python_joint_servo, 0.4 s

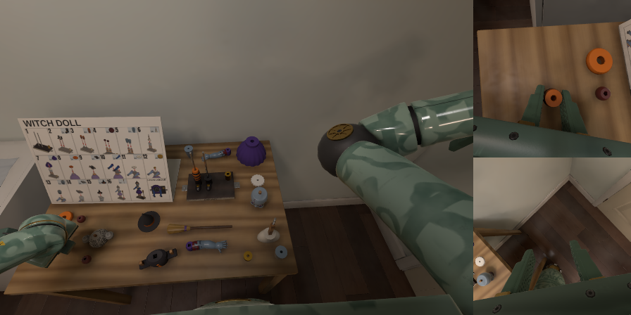R joints 69 -12 59 128 10 -162 -173, 354 -476 374, 28 -18 -94, -51 -86 1, 52. L joints 9 66 -47 102 46 -82 -38, 325 501 40, 17 46 -87, 94 -33 1, 24. Torso joints 390. Base. Head -3 52. Camera 124 -4 680, 61 -4 -79, -6 -100 0
right.servo_j([1.206, -0.207, 1.028, 2.231, 0.179, -2.824, -3.023])
right.gripper.move(0.052)
left.servo_j([0.164, 1.156, -0.829, 1.778, 0.794, -1.437, -0.659])
left.gripper.move(0.024)
torso.move(0.390)
base.move(0.000, 0.000, 0.000)
head.move(-0.057, 0.908)

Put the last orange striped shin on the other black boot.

right.servo_j([1.206, -0.206, 1.028, 2.230, 0.180, -2.823, -3.023])
left.servo_j([0.197, 1.196, -0.797, 1.938, 0.919, -1.626, -0.574])
left.gripper.move(0.000)
